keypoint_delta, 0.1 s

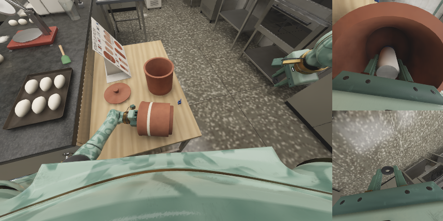R 474 349 341, 22 91 36, -9 -35 93, 32. L -75 558 252, 100 1 -6, 1 -100 0, 49. Base. Camera 650, 0 88 48, 100 0 0

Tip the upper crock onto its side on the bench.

R494506501491498509493505490 L501500500501511500501491500 B500500500
